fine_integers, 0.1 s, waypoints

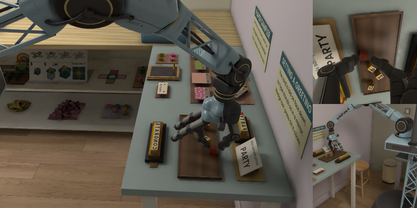R 815 73 52, -9 3 -100, -94 32 9, 28, tips 0 -27 176, 30 124 157, 0 24 178, -30 124 157. Base. Camera 570 -680 731, 7 82 -56, 99 -10 -3
81521,7268,5198,18030,-25077,-1168,2812,0,-2715,17644,3034,12430,15714,0,2428,17780,-3034,12427,15727,0,0,0

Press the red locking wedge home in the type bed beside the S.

81521,7268,3798,17998,-25108,-1132,1878,0,-2115,17544,3034,12437,15742,0,2028,17780,-3034,12374,15758,-72,0,1
